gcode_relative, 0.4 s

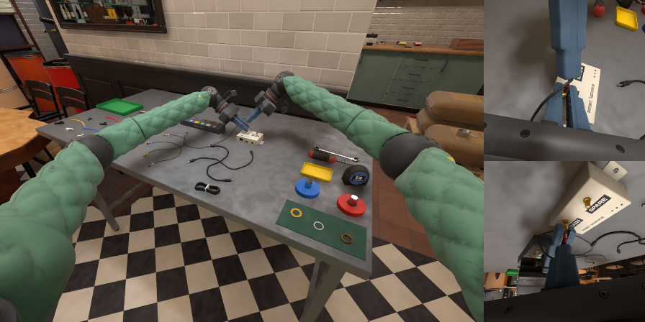R 952 227 87, -21 64 -74, -87 -46 -15, 0. L 947 242 48, -5 -82 -57, -100 6 1, 7. Camera 151 28 464, 77 23 -59, 28 -96 0

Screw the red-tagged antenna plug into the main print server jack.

T1 G91 G1 X0.3 Y-1.3 Z0.0 A0.0 B0.0 C-0.1 S0.0
T2 G91 G1 X0.4 Y-2.2 Z-0.2 A-0.1 B0.0 C1.8 S18.4
